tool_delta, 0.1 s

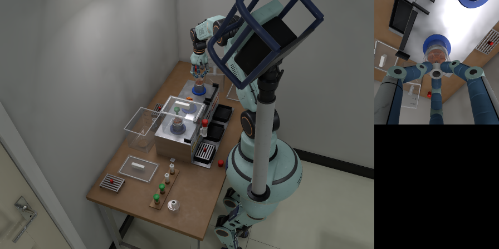R 46 1090 1427, 1 100 2, -93 0 36, 16, tips 0 -16 146, 14 8 145, -14 8 146. Base. Camera 2078, -1 72 69, 100 2 0

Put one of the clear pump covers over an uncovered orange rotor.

R500500506500500500485t500507497i491497496m511494495
